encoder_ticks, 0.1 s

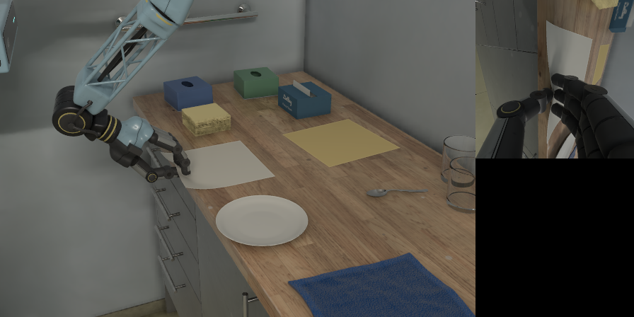R joints 19 80 9 144 -11 -92 -23, 487 -2 22, 78 6 -63, 63 7 78, 0, tips 0 -14 177, 30 2 178, 0 8 180, -30 4 178. Torso joints 777. Camera 293 -1194 638, 25 86 -45, 96 -29 -2
2269,2959,2149,3692,1920,1006,1791,0,0,-14,177,30,2,178,0,8,180,-30,4,178,777

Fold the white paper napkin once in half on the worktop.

2265,2928,2158,3699,1949,1063,1793,0,0,-9,175,30,2,178,0,2,178,-30,4,178,777
